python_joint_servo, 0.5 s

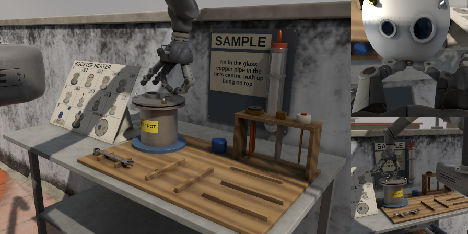R joints -9 62 16 60 -29 74 -94, 721 235 183, -8 8 -99, -7 99 9, 13, tips 0 -19 158, 30 124 157, 0 17 160, -30 124 157. Torso joints 906. Base. Camera -30 -565 385, 67 70 -26, 72 -69 0
arm.servo_j([-0.162, 1.084, 0.276, 1.039, -0.515, 1.292, -1.635])
arm.gripper.move(0.013)
arm.move_thumb(0.000, -0.019, 0.158)
arm.move_index(0.030, 0.124, 0.157)
arm.move_middle(0.000, 0.017, 0.160)
arm.move_ring(-0.030, 0.124, 0.157)
torso.move(0.906)
base.move(0.000, 0.000, 0.000)

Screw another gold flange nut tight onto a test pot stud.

arm.servo_j([-0.172, 1.083, 0.260, 1.037, -0.501, 1.294, -1.569])
arm.gripper.move(0.000)
arm.move_thumb(0.000, -0.018, 0.158)
arm.move_index(0.030, 0.125, 0.157)
arm.move_middle(0.000, 0.010, 0.160)
